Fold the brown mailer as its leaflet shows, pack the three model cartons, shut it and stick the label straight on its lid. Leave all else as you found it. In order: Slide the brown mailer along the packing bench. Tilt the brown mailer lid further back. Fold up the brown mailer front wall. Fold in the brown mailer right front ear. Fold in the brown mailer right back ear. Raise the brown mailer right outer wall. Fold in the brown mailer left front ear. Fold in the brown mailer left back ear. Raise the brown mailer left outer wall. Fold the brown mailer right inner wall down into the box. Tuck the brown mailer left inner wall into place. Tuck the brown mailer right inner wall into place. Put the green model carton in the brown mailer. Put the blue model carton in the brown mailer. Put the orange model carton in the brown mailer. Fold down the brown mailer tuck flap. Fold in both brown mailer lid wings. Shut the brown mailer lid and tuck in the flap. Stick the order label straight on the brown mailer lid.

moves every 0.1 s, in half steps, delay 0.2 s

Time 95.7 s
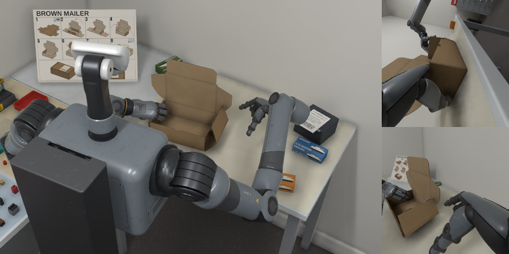C542 R557771562446584506488485598071t517487622i529604624m506544575r487540567e556757456 L480798594544570556410533530007t516465622i524443623m506439624r486434622e373761516

R504492477522464468500
R504494480521468472500
R502498487513480482500
R502500496506490492500
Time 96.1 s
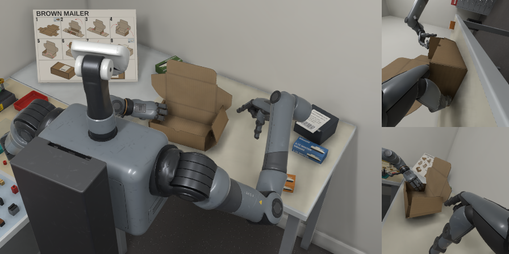C542 R559769557466594511457475587071t517487622i529604624m506544575r487540567e558756453 L480798594544570556410533530007t516465622i524443623m506439624r486434622e373761516

Lt501489497
hold
hold
hold
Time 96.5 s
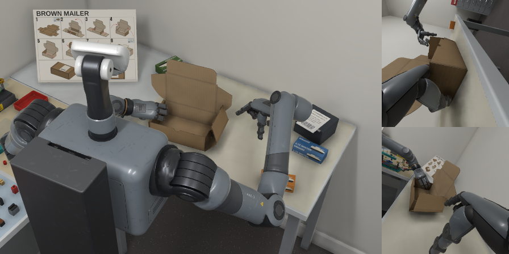C542 R559768555474595514446473580071t517487622i529604624m506544575r487540567e559756451 L480798594544570556410533530007t516465622i524443623m506439624r486434622e373761516

Ri500502499m500501511r500499505
Rm500509531r500503526
Ri500503499m500537545r498529550
Rm500559536r496557547
Rm500552517r495557526
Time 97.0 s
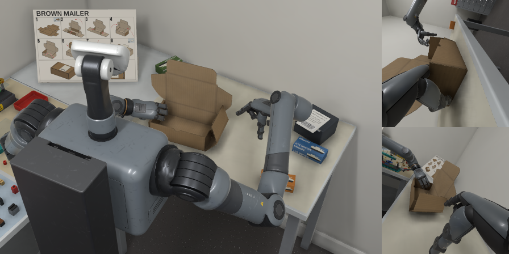C542 R559768555473595514447473580070t517487622i529602625m506545589r487539576e559756451 L480798594544570556410533530007t516465622i524443623m506439624r486434622e373761516

Rr497539504
Rr498517498
Rm500503499r499508498
R497504506504492499500t500507501i499495501m500495499r500495499
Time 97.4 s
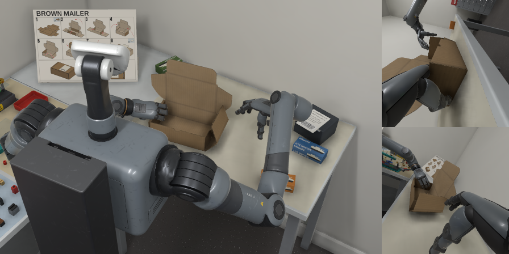C542 R559768555473595514447473580096t517487622i529606623m506604625r483599623e559756451 L480798594544570556410533530007t516465622i524443623m506439624r486434622e373761516

R490512510514476498500t500513502i499489502m500489500r501489500
R483516513521464497500t500517501i499489501m500488500r501488500
R481518515524460497500t500514500i499488500m500488500r501488500 Lr500505498
R481516515524460497500t500512500i499490500m500488500r501488500
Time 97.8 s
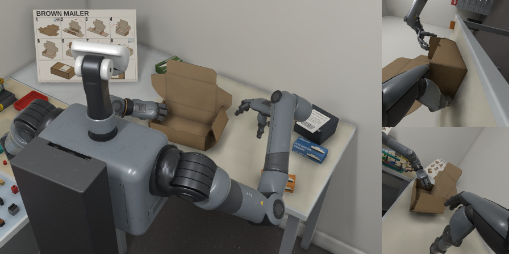C542 R558769556473595517440470574090t517494623i528600625m506601624r483599621e559756452 L480798594544570556410533530007t516465622i524443623m506439624r486434622e373761516

R483516513524460497500i499490500m500488500r501489500
R487530512519468496500t500508500i500499500m500499500r500497500
R491554508511480498500t500516499i500496500m500499500r500499500
R484556509506490497500t500501500m500497500r500499500
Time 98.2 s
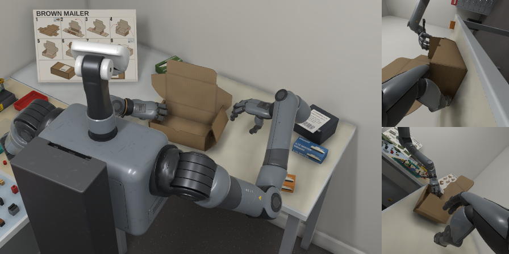C542 R554772559469592526421461547059t517510624i527586625m506585625r484584621e558755458 L480798594544570556410533530007t516464622i524443623m506439624r486434622e373761516

R468534516r500498500
R454510521504502496500i500498500 Lt500489496
R450500522513508491500
R451490521519510488500
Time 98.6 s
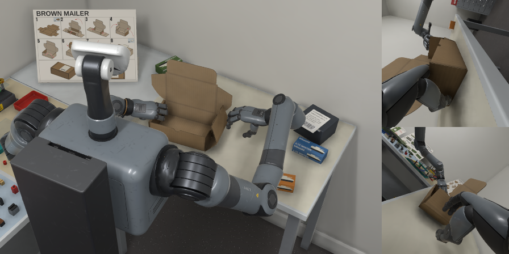C542 R549781561468591528416459536050t517516624i527582625m506582625r484582621e555756461 L480798594544570556410533529007t516464622i524443623m506439624r486434622e373761516

R454480521520510489500
R455482522519508494500
R457498524513506499500i500500499
R458512525508504503500
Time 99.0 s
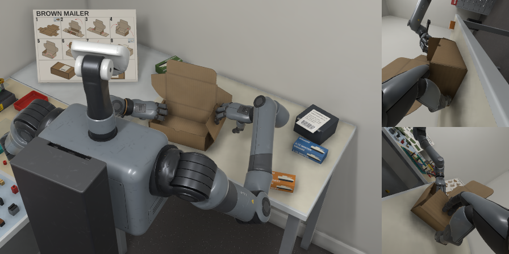C542 R539779565477589540415461537052t517513624i527581625m506581625r484582621e551761457 L480798594544570556410533529007t516464622i524443623m506439624r486434622e373761516

R461524525504502504500
R462530527i500501500
R466536528497500494500
R475542526495498491500
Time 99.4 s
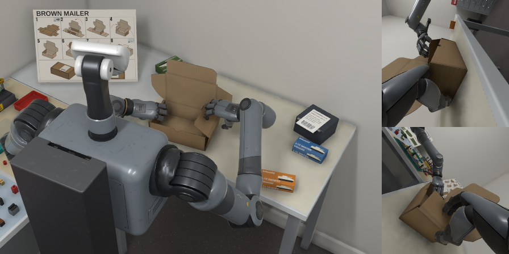C542 R530780570478585547417458537052t517513624i527580624m506581625r484582621e546765457 L480798594544570556410533529007t516464622i524443623m506439624r486434622e373761516

R485548522492498491500
R494544517490498490500t500501500r500496500 Lr500505498
R504528513490500490500t500507499i500496500m500498499r501494500
R505520509489500485500
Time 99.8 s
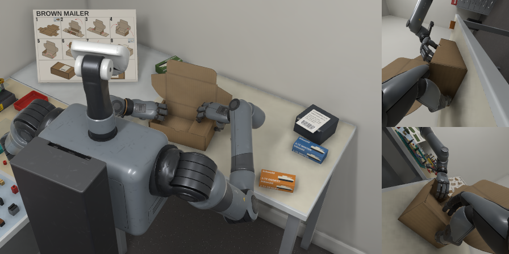C542 R524788575481588544415463537052t517513624i527581624m506581625r484582621e543764461 L480798594544570556410533529007t516464622i524443623m506439624r486434622e373761516

R504524507487498477500t500506500i500495500m500498500r500496500 Lt501489497r500504499
R503528506483498472500t500504500i500495500m500498500
R501528504481500471500t500504500i500496500m500497500r500497500
R501522504484500471500i500496500m500497500
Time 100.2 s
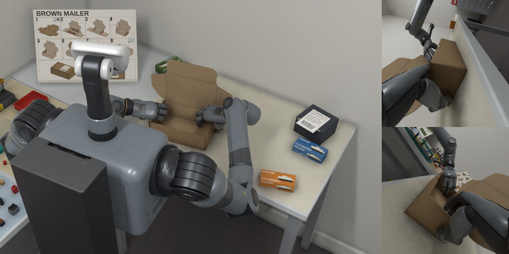C542 R525793577491593537411476538044t517519623i526579624m506580624r485576621e544762465 L480798594544570556410533529007t516464622i524443623m506439624r486434622e373761516

R504516504485500473500t500503500i500496500m500497500r500497500
R506510503487500480500t500503500i500496500 Lt501489496
R506506503491500487500t500503500i500496500m500498500r500497500
R507504502493500493500t500503500i500496500m500498500
